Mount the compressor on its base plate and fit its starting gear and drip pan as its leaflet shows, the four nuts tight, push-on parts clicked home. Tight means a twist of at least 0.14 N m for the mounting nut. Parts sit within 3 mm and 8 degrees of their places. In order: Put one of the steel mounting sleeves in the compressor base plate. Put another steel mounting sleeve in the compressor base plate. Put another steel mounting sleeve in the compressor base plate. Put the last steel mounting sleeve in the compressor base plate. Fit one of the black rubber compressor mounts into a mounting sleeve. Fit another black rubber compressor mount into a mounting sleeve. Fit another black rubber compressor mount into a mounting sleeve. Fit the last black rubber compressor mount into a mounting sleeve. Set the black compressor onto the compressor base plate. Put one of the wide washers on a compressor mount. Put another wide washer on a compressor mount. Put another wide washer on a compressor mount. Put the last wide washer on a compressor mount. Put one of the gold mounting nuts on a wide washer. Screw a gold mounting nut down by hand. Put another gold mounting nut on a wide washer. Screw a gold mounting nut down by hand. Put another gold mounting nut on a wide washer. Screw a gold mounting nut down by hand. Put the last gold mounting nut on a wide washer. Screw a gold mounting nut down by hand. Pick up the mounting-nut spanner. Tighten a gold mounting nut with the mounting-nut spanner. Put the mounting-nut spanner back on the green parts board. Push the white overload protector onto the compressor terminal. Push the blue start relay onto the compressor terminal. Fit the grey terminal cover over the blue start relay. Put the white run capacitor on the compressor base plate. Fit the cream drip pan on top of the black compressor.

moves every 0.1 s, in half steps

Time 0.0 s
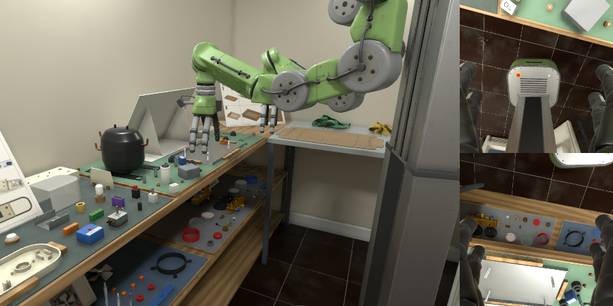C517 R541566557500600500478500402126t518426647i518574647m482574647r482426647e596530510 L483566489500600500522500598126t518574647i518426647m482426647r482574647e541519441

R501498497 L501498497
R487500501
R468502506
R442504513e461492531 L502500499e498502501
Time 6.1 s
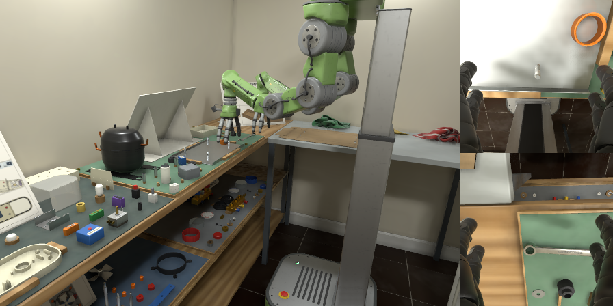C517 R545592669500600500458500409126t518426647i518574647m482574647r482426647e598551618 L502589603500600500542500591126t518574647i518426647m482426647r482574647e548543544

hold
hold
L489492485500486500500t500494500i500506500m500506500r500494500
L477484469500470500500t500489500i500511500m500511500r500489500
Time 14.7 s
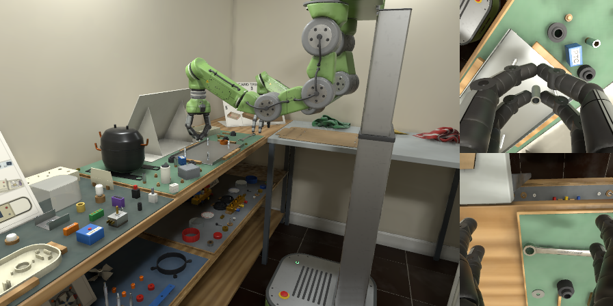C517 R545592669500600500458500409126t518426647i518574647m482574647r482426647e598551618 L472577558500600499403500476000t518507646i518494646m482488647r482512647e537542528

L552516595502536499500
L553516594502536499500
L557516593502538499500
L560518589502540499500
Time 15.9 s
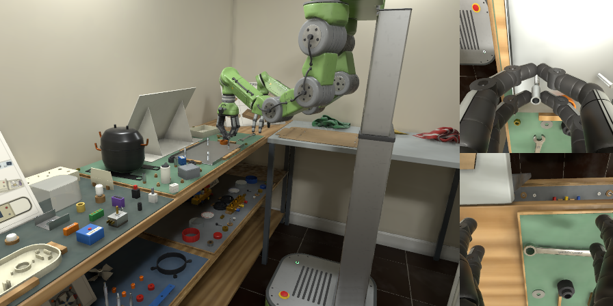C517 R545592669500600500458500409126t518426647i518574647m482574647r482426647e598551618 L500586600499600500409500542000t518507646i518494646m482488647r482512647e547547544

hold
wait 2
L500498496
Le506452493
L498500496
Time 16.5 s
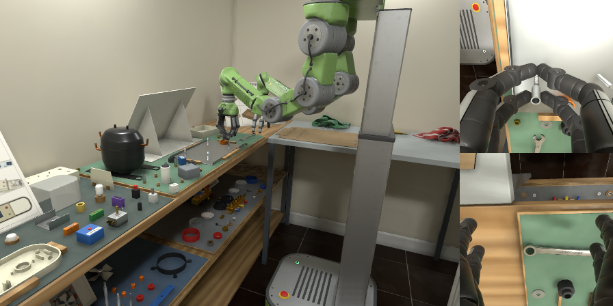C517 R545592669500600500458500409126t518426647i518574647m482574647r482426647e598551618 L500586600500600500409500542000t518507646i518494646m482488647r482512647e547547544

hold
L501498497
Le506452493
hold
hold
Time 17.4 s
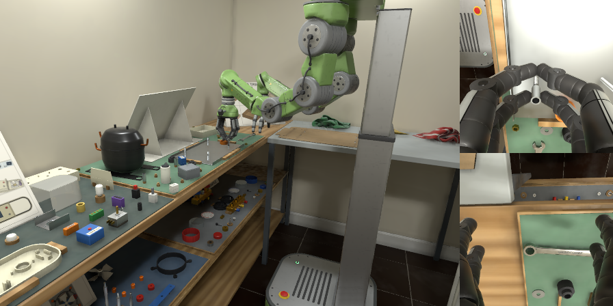C517 R545592669500600500458500409126t518426647i518574647m482574647r482426647e598551618 L499589600500600497409501542000t518507646i518494646m482488647r482512647e547547545

L501526497
L501532497
L501534497
L501528497
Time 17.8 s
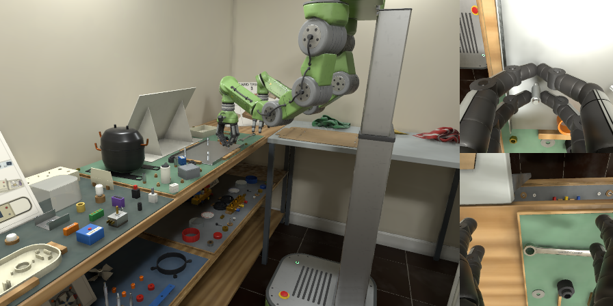C517 R545592669500600500458500409126t518426647i518574647m482574647r482426647e598551618 L499596600500600497409501542000t518507646i518494646m482488647r482512647e547550544

L501516497
hold
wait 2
Lt500500499i500501499m500505498r500495498
Lt500505500i500496500m500500499r500500499
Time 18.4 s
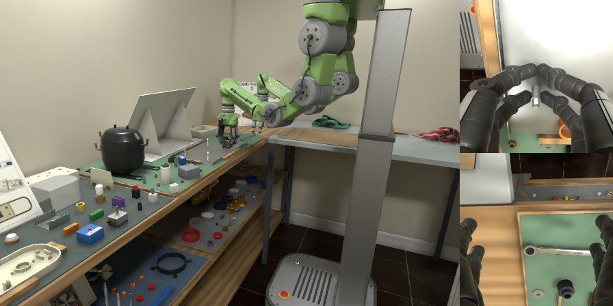C517 R545592669500600500458500409126t518426647i518574647m482574647r482426647e598551618 L499598600499600497409501542000t518507646i518493646m482488647r482512647e548551544

Lt500510500i500489500m500495499r500506499
Lt500511501i500488501m500493500r500507500
Lm500493500r500507500
Lm500496500r500504500
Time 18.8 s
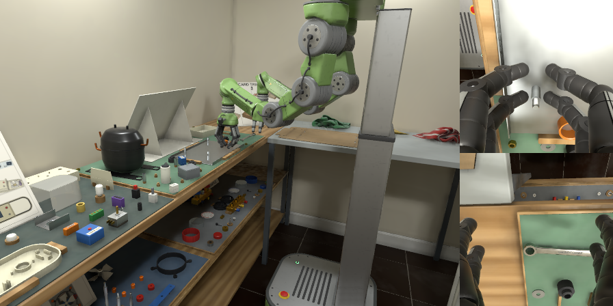C517 R545592669500600500458500409126t518426647i518574647m482574647r482426647e598551618 L499598600499600497409501542019t518518646i518483647m482482647r482518647e548551544

Li500498500
Lt500501500
hold
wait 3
L501478497t500501500i500499500m500499500r500501500
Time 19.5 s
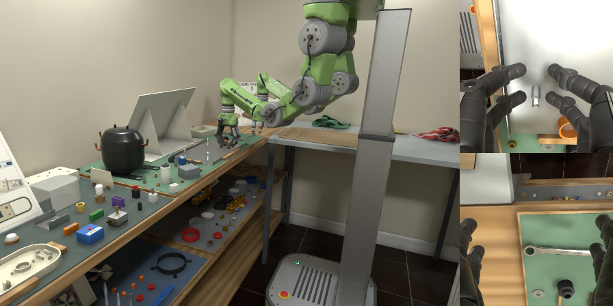C517 R545592669500600500458500409126t518426647i518574647m482574647r482426647e598551618 L499597600500600497409501542023t518520647i518481647m482480646r482520646e548551544

L500458496500496500500
L491454484501482502500i500499500
L476464467501462502500
L458478446501434502500
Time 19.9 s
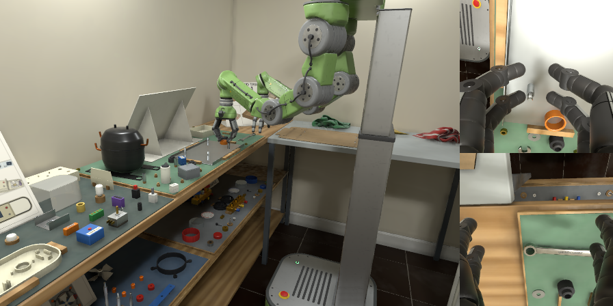C517 R545592669500600500458500409126t518426647i518574647m482574647r482426647e598551618 L496589596499600498403499523025t518520647i518480647m482480647r482520646e547549543

L445490432501414502500e479496477
Re498500501 L441498423501404502500e481492471
L441498421501402502500
L441498421501402502500
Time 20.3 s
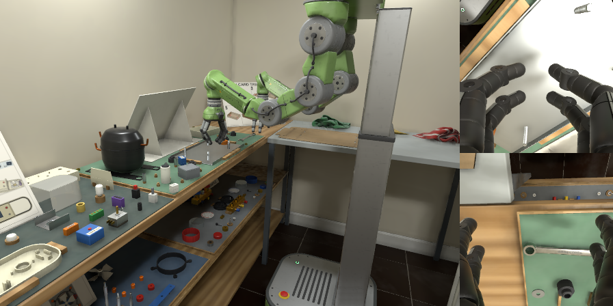C517 R545592669500600500458500409126t518426647i518574647m482574647r482426647e598551618 L483588580499600498411499455025t518520647i518480647m482480647r482520646e543548537

L439496422501402502500
L439496422501402502500
Re498502501 L440496424501402502500e469498479
L441498423501402502500
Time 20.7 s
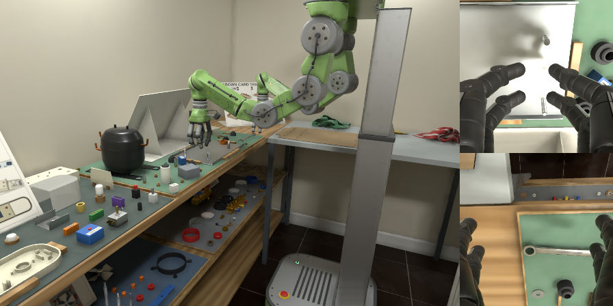C517 R545592669500600500458500409126t518426647i518574647m482574647r482426647e598551618 L470588564500600499464499407025t518520647i518480647m482480647r482520646e536549532

L441498423501402502500
L441496423501402502500
L441496423501402502500
L441498423500402500500
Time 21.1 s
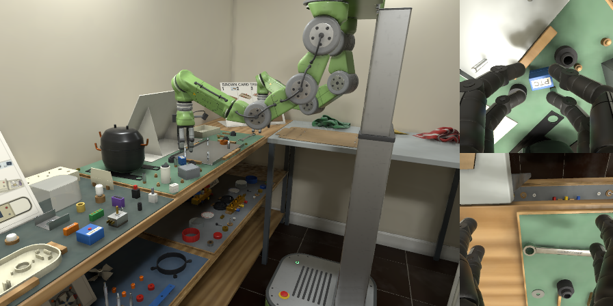C517 R545592669500600500458500409126t518426647i518574647m482574647r482426647e598551618 L457588548500600500534500406025t518520647i518480647m482480647r482520646e528549527

L443496427498406501500
L455496439499422503500
L469496455501444502500
L484496474501470502500
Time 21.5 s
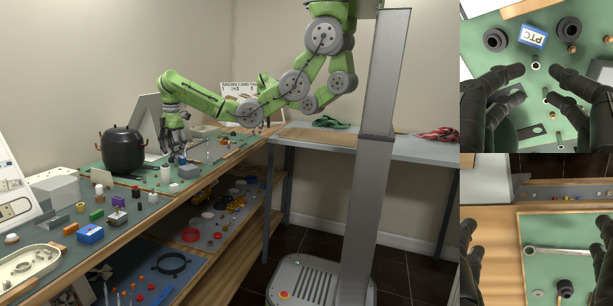C517 R545592669500600500458500409126t518426647i518574647m482574647r482426647e598551618 L448587536501600500576500435025t518520647i518480647m482480647r482520646e521547523

hold
L502498499498498501500
L503498501
hold
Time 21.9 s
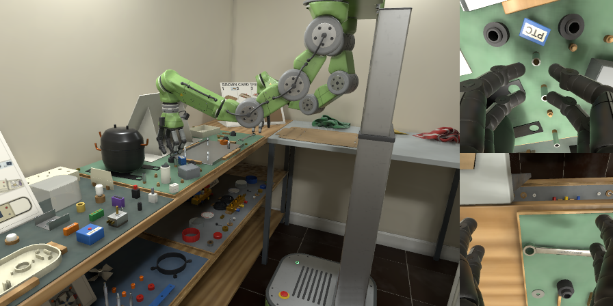C517 R545592669500600500458500409126t518426647i518574647m482574647r482426647e598551618 L448587536500600499577499437025t518520647i518480647m482480647r482520646e520546523

hold
hold
hold
L503498501
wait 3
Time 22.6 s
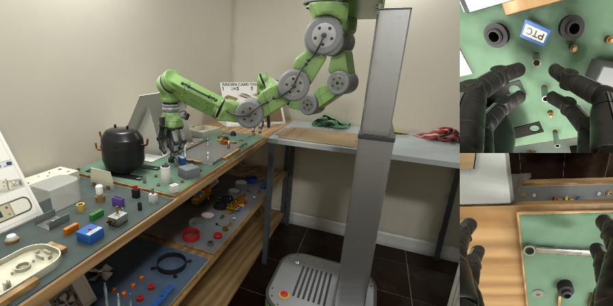C517 R545592669500600500458500409126t518426647i518574647m482574647r482426647e598551618 L448587537500600499577499436025t518520647i518480647m482480647r482520646e520547523

L502518499
L501538497501502502500
L501544497
L501538497
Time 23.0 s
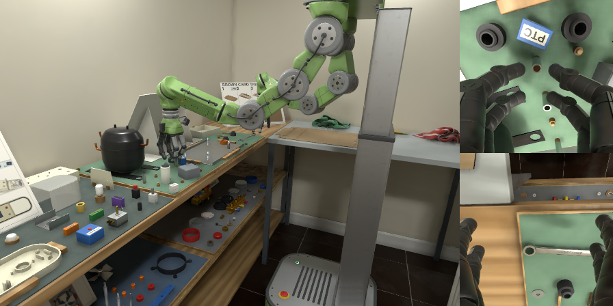C517 R545592669500600500458500409126t518426647i518574647m482574647r482426647e598551618 L447593536500600500577500436025t518520647i518480647m482480647r482520646e521549523

L502522499
L502506499
hold
hold
Lt500495500i500505500m500505500r500495500
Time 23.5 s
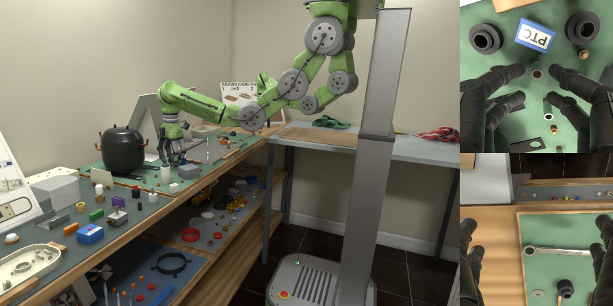C517 R545592669500600500458500409126t518426647i518574647m482574647r482426647e598551618 L447597536500600500577500436025t518520647i518480647m482480647r482520646e522549522

hold
Lt500495500i500505500m500505500
Lt500495500i500505500m500505500r500495500
Lt500495500i500505500m500505500r500495500
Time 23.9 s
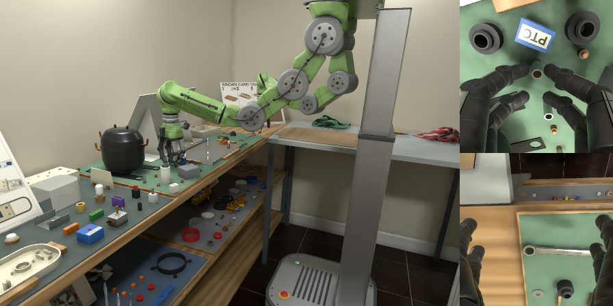C517 R545592669500600500458500409126t518426647i518574647m482574647r482426647e598551618 L447597536500600500577500436013t518514647i518485647m482485647r482515647e522549522

Lt500495500i500505500m500505500r500495500
Lt500499500i500502500m500505500r500495500
Li500500499m500505500r500495500
Lm500505500r500495500
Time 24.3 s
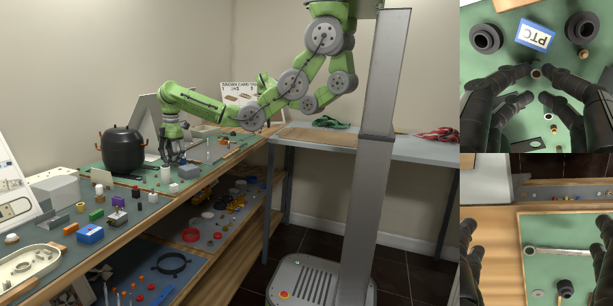C517 R545592669500600500458500409126t518426647i518574647m482574647r482426647e598551618 L447597536500600500577500436010t518513647i518487647m482491647r482510647e522549522

Lm500505500r500495500
Lt500496499i500505499m500503499r500497499
Lt500493497i500510497m500507496r500493496
hold
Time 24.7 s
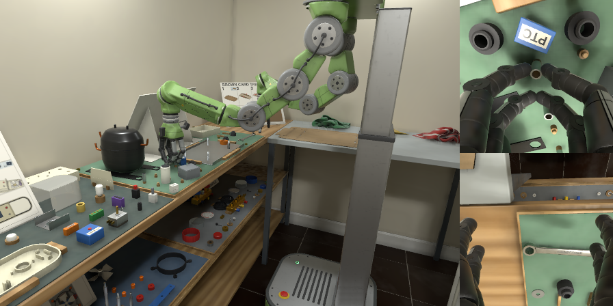C517 R545592669500600500458500409126t518426647i518574647m482574647r482426647e598551618 L447597536500600500577500436008t518511647i518487647m482494647r482507646e522549522

Lt500493497i500510496m500507496r500493496
Lm500507497r500493497
hold
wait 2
L503480501
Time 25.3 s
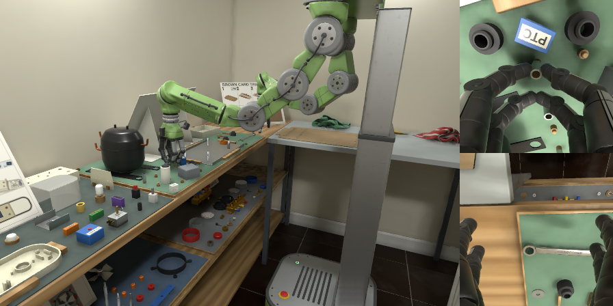C517 R545592669500600500458500409126t518426647i518574647m482574647r482426647e598551618 L447597536500600500577500436007t518511646i518488646m482494646r482506646e522549522

L504462509502498499500
L507448534502494499500
L513446562500492500500
L522452582500490500500
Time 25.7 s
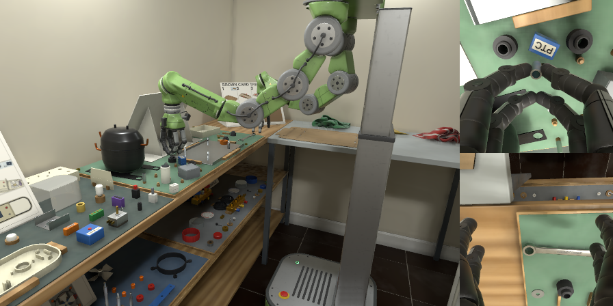C517 R545592669500600500458500409126t518426647i518574647m482574647r482426647e598551618 L448587543500600500579501439007t518511646i518488646m482494646r482506646e521547526

L528466592500490500500
L535478596500490500500
L537488597500490500500
L542496597500490500500
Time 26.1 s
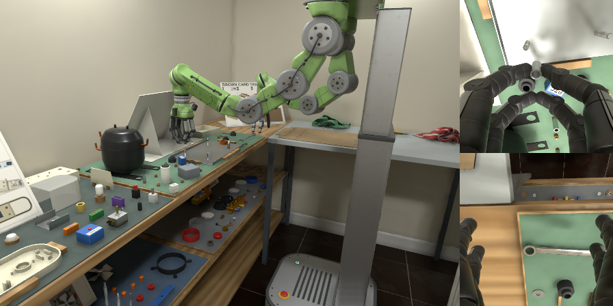C517 R545592669500600500458500409126t518426647i518574647m482574647r482426647e598551618 L455582564499600500583501445007t518511646i518488646m482494646r482506646e522545535

L543504597502492499500
L543506595502492499500
L544508594502492499500
L544508594502492499500
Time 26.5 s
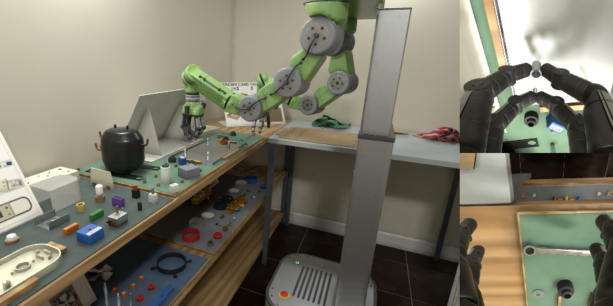C517 R545592669500600500458500409126t518426647i518574647m482574647r482426647e598551618 L464584584500600500587500450007t518511646i518488646m482494646r482506646e525545544

L543508595500492500500
L540504594500490500500
L538502588503490501500
L529500570503492501500
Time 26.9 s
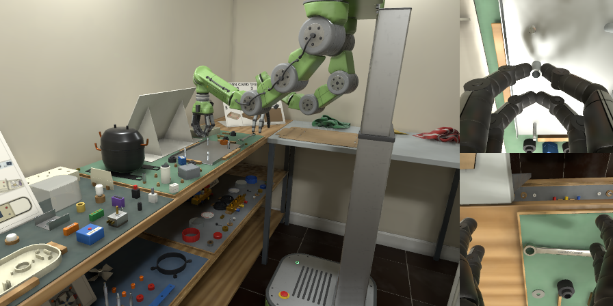C517 R545592669500600500458500409126t518426647i518574647m482574647r482426647e598551618 L472586605500600499590500456007t518511646i518488646m482494646r482506646e528541554

L520498548
L511498524503498501500
hold
hold
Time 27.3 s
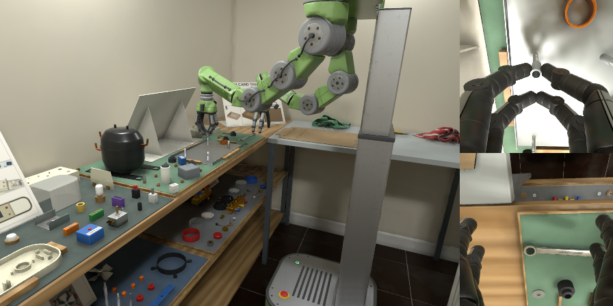C517 R545592669500600500458500409126t518426647i518574647m482574647r482426647e598551618 L475586612500600500591500458007t518511646i518488646m482494646r482506646e528540558

hold
hold
hold
hold
L500498496
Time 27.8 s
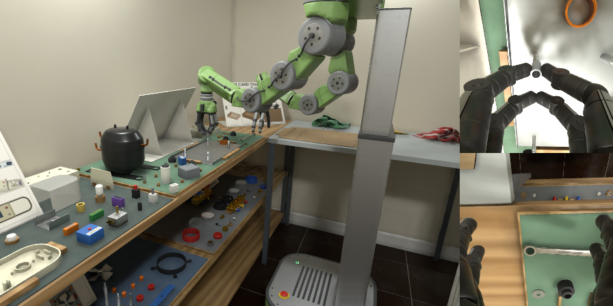C517 R545592669500600500458500409126t518426647i518574647m482574647r482426647e598551618 L475586612500600500591501458007t518511646i518488646m482494646r482506646e528540558

hold
hold
hold
L501504497504500498500
L500512496506500499500
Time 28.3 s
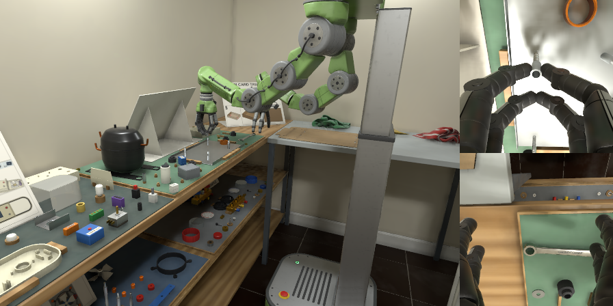C517 R545592669500600500458500409126t518426647i518574647m482574647r482426647e598551618 L475586611500600501591501458007t518511646i518488646m482494646r482506646e528540557

L500520496
L501526497
L501530497502500499500
L501532497
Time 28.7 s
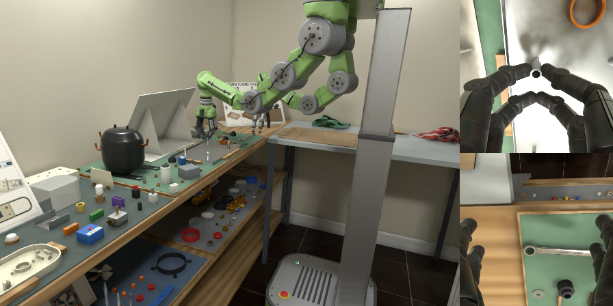C517 R545592669500600500458500409126t518426647i518574647m482574647r482426647e598551618 L474592611500600503591501458007t518511646i518488646m482494646r482506646e529542556

L501532497
L503530497
L503518497
hold
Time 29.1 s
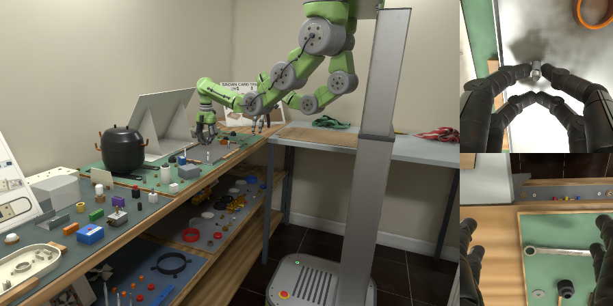C517 R545592669500600500458500409126t518426647i518574647m482574647r482426647e598551618 L475598611501600503591501458007t518511646i518488646m482494646r482506646e529543555

hold
hold
Lt500497499i500505499m500504499r500497499
Lt500501500i500501500m500501500r500499500
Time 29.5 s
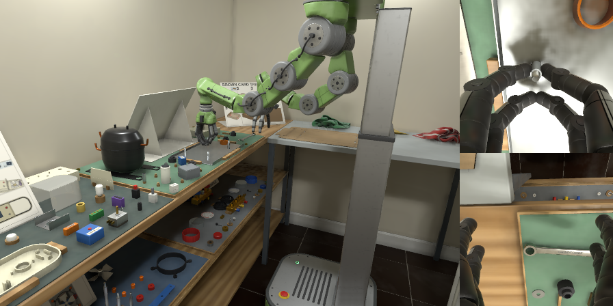C517 R545592669500600500458500409126t518426647i518574647m482574647r482426647e598551618 L475598611500600504591501458007t518511647i518488647m482494646r482506646e529543555

Li500499500m500499500r500501500
Lt500502500i500499500m500498500r500502500
Li500498499m500498499r500502499
Lt500503500i500497500m500497500r500503500
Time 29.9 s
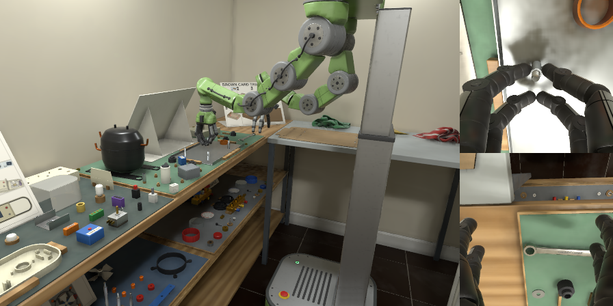C517 R545592669500600500458500409126t518426647i518574647m482574647r482426647e598551618 L475598611500600504591501458011t518513647i518486647m482492646r482508646e529543555

Lt500507500i500493500m500490500r500510500
Lt500505500i500494500m500490501r500510501
Li500497500
Lt500501500m500495501
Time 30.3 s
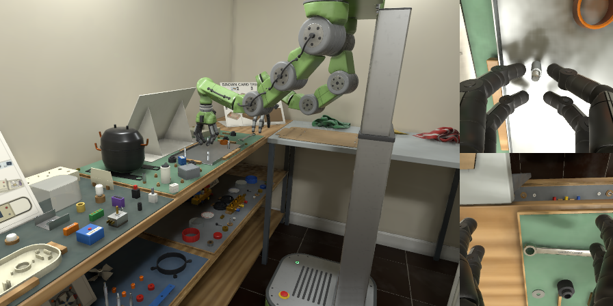C517 R545592669500600500458500409126t518426647i518574647m482574647r482426647e598551618 L475598611500600504591501458023t518519647i518480647m482483646r482517646e529543555

Lm500498500r500502500
hold
hold
L501478497t500501500i500499500m500498500r500502500
L500456496500504500500
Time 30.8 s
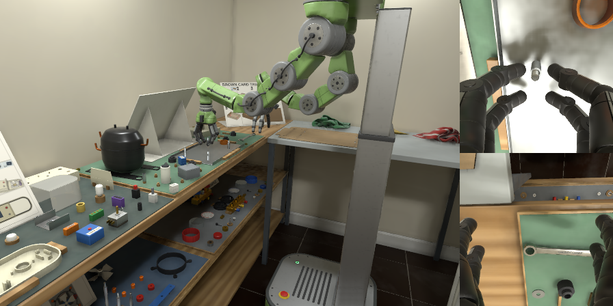C517 R545592669500600500458500409126t518426647i518574647m482574647r482426647e598551618 L475596611500600504591501458023t518520647i518480647m482481647r482519646e529543555

L494448481501520502500r500501500
L488456459499542503500
L479466435499568503500
L473474416498588501500
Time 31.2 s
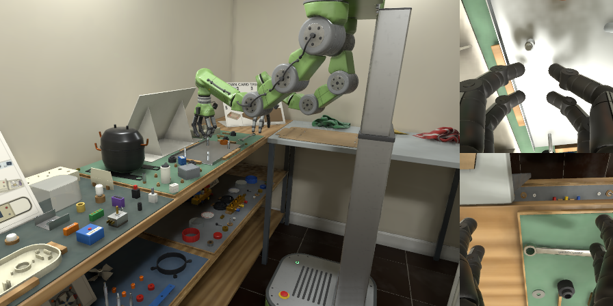C517 R545592670500600500458500409126t518426647i518574647m482574647r482426647e598551618 L472587604499600504575503434025t518520647i518479647m482479647r482521646e528544552

L470482404498598501500
L471486401499600503500
L472490399497600503500
L471492397496600502500
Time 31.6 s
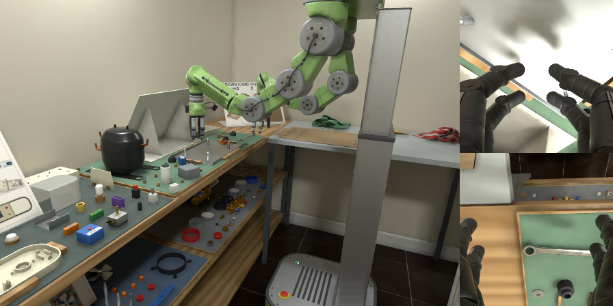C517 R545592669500600500458500409126t518426647i518574647m482574647r482426647e598551618 L465584584500600504513504401025t518520647i518479647m482479647r482521646e527546542

L472494394496600502500
L472496394496598502500
L470498395496598502500
L467502397496600502500
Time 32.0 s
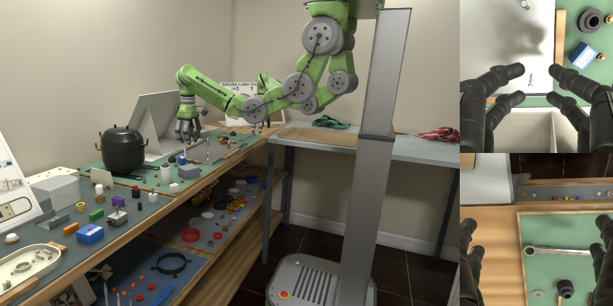C517 R545592669500600500458500409126t518426647i518574647m482574647r482426647e598551618 L459583562500600502444502417025t518520647i518479647m482479647r482521646e526545532

L465506397496600502500
L462508401498598501500
L459510404498598501500
L457512410499594503500
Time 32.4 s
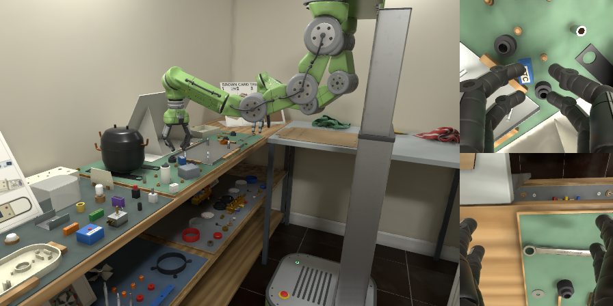C517 R545592669500600500458500409126t518426647i518574647m482574647r482426647e598551618 L451585541501600501403501475025t518520647i518479647m482479647r482521646e523542524

L465510428499576503500
L475508450499552503500
L489504474498528501500
hold
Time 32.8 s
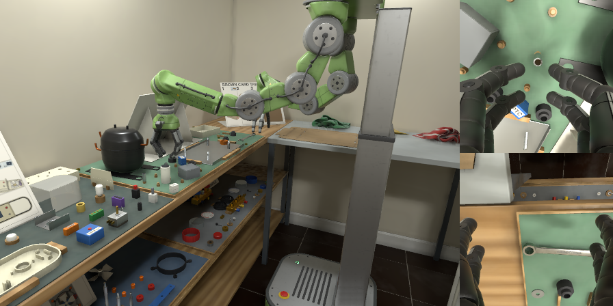C517 R545592669500600500458500409126t518426647i518574647m482574647r482426647e598551618 L445587530501600500401501516025t518520647i518479647m482479647r482521646e519539520

hold
L503498501499500503500
L502498499
hold
